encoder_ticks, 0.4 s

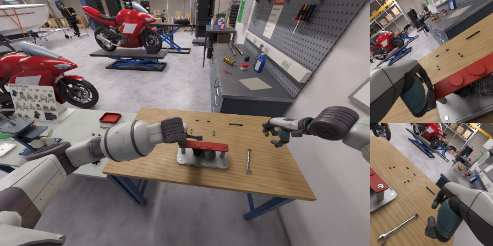R joints 74 81 -70 123 60 -52 34, 593 -364 179, 0 -1 -100, 96 26 0, 13, tips 24 34 133, 26 82 136, 8 54 93. L joints 62 42 -66 129 24 -94 74, 569 73 118, 1 0 -100, -100 -5 -1, 0, tips 24 -43 134, 28 -70 136, 9 -55 78. Torso joints 531. Base. Camera 157 10 670, 71 9 -70, 12 -99 0
2892,2966,1252,3443,2730,1459,2437,13,24,34,133,26,82,136,8,54,93,2758,2522,1295,3514,2326,974,2895,0,24,-43,134,28,-70,136,9,-55,78,531,0,0,2048

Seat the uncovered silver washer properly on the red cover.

2892,2965,1251,3443,2730,1459,2437,14,24,34,133,26,82,135,8,54,93,2767,2522,1295,3517,2334,968,2896,0,25,-51,129,29,-61,131,9,-55,78,531,0,0,2048
